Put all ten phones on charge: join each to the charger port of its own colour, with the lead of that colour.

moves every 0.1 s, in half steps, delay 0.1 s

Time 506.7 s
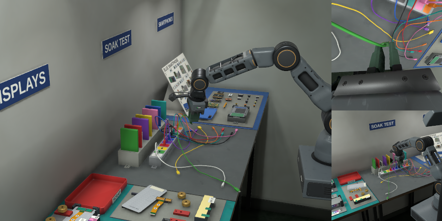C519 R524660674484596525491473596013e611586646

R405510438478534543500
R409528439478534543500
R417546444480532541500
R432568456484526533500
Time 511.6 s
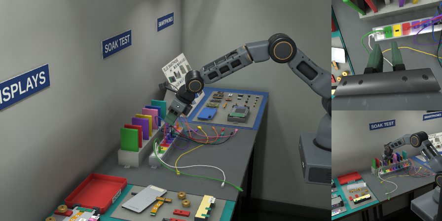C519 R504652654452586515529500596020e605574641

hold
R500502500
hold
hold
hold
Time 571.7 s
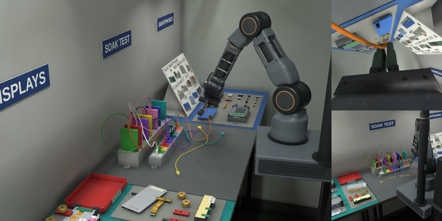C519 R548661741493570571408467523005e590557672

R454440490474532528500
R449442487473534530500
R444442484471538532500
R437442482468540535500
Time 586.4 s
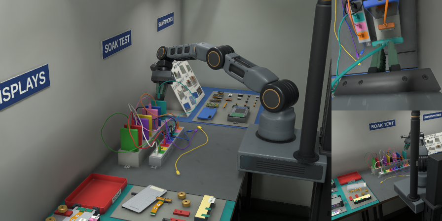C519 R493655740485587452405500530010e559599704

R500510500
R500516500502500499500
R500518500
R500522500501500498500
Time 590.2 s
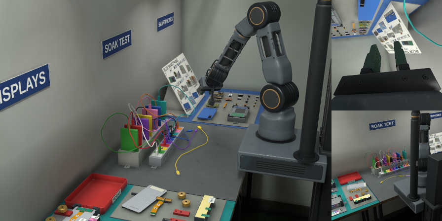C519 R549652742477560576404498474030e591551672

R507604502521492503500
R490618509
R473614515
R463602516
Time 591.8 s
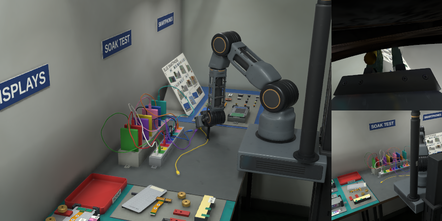C519 R542693745471550582406500466021e564583698

R498510501
hold
hold
R500500500500500500479
hold
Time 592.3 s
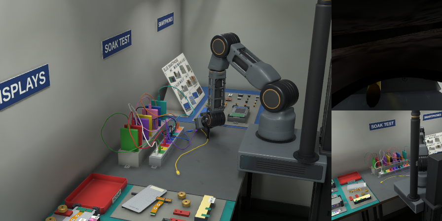C519 R542694745471550582406500466021e563584698

hold
hold
hold
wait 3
R505486495494504508500
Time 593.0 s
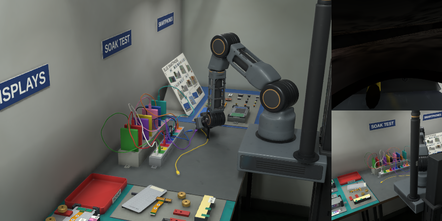C519 R542694745471550582406500466013e563584698

R507472486489508520500
R502464475480512532500
R495464464471518545500
R488466454465522549500
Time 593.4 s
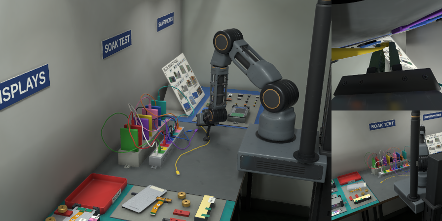C519 R543688741468554578405479475013e567575693

R481470445463524549500
R475474438461526548500
R470478435459526546500
R467482430458528544500
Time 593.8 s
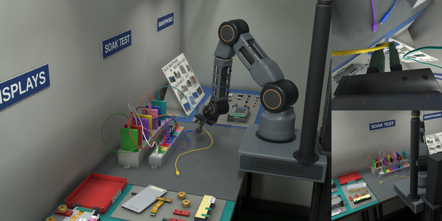C519 R539682728461562568417444504013e570566683

R464486427458530542500
R461488425457530540500
R459488424455532539500
R458490420454532535500
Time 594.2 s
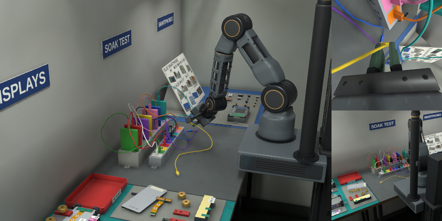C519 R530678710455571554447430548013e571560672

R455492419452532531500
R454494419452534529500
R451496418451536527500
R449498416451538526500
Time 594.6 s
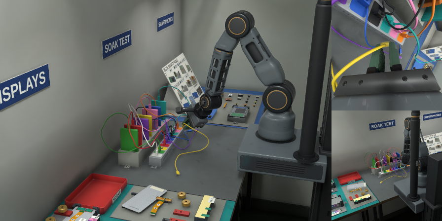C519 R522677694452577542474442577013e571557663

R447500417450540522500
R447502419449540518500
R446504423448538516500
R448510431452538513500
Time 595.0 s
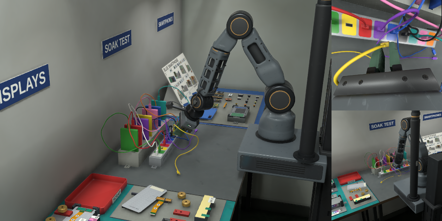C519 R511677676452583527508473596013e569558656

R452514445459534509500
R461520463472522505500
R472522479486510502500
R483514490
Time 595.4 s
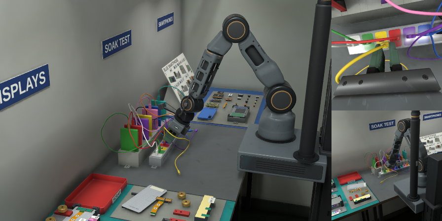C519 R502680665452587515529499596013e563561654

hold
hold
hold
hold
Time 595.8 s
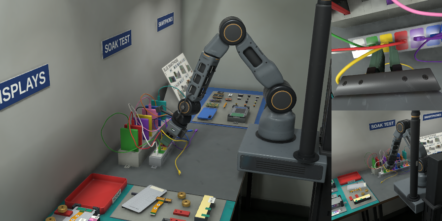C519 R501682664452587515530500595013e562562654

hold
hold
hold
hold
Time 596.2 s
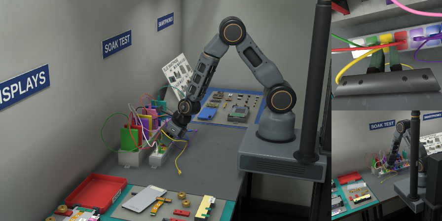C519 R501682664452587515530500596013e562562654

hold
hold
hold
hold
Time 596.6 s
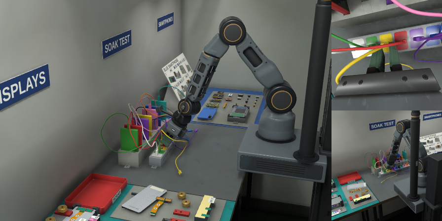C519 R501682664452587515530500596013e562562654

hold
R501506498
R501512498
R501512498
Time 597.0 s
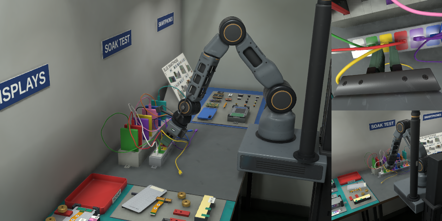C519 R501683664452587515530500596013e561563654

R500508500
R500508500
R500510500
R500512500
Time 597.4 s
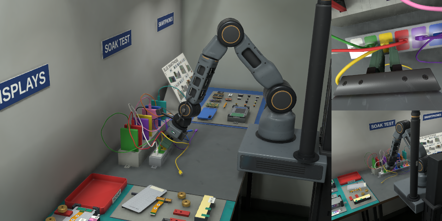C519 R501685664452587515530500595013e560564654

R500514500499500498500
R500516500499500496500
R500518500
hold
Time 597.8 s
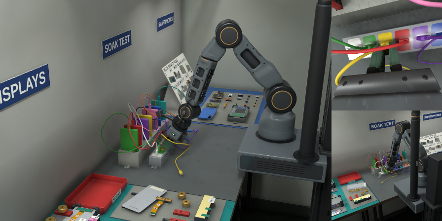C519 R501686664453587515530500595013e559565654

R500516500499500496500
hold
hold
hold
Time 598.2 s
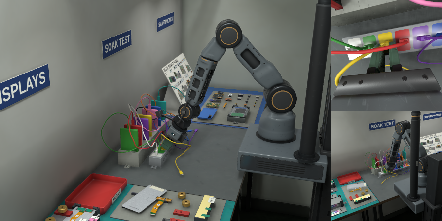C519 R501686664453587515530500595013e559565654

R502520499499500496500
R502526499498500494500
hold
hold
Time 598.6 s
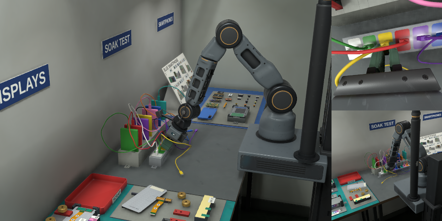C519 R501686664453587514530500595013e559565654

hold
hold
hold
hold
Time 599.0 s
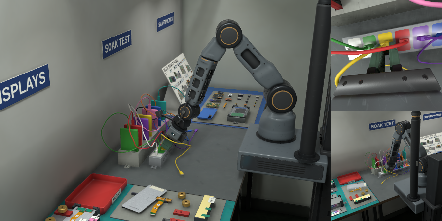C519 R501686664453587514530500595013e559565654

R502514499501500498500
R500502500502500501510
R500500500501500502507
R500500500501500502500
hold
